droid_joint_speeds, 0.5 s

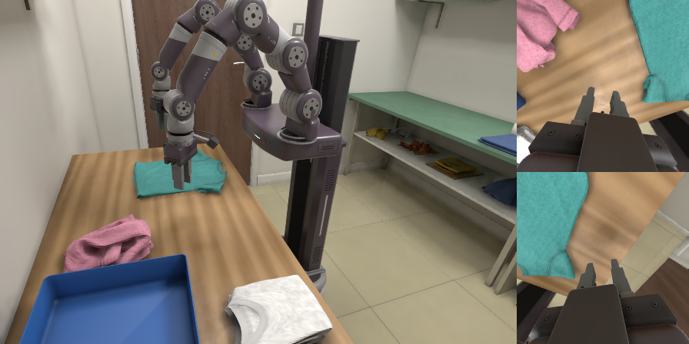R joints 8 24 19 103 3 33 -50, 440 -236 892, 1 3 -100, 62 -78 -2, 31. L joints 8 25 18 104 3 32 -48, 440 234 891, 1 -3 -100, -61 -79 2, 31. Torso joints 663. Base. Camera 537 1023 1326, -34 -82 -45, -93 36 5

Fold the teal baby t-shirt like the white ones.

[0.11, -0.25, 0.24, 0.26, 0.75, -0.15, -1.29, 0.67, 0.03, -0.26, 0.24, 0.27, 0.78, -0.18, -1.23, 0.67, 0.000, 0.000, 0.000, 0.000]
